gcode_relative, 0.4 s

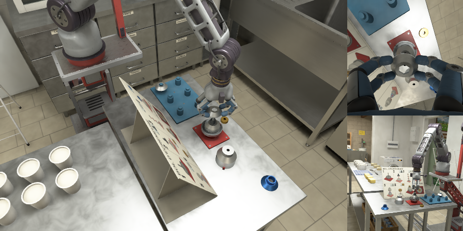R 692 315 988, 0 0 -100, 43 91 0, 41, tips 19 -31 131, 18 27 130, -18 27 130, -18 -29 130. Base. Camera 1150 -108 1657, -58 32 -75, 49 87 -1

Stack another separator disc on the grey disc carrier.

G91 G1 X0.7 Y0.7 Z-41.8 A-0.4 B0.6 C1.3 S26.8
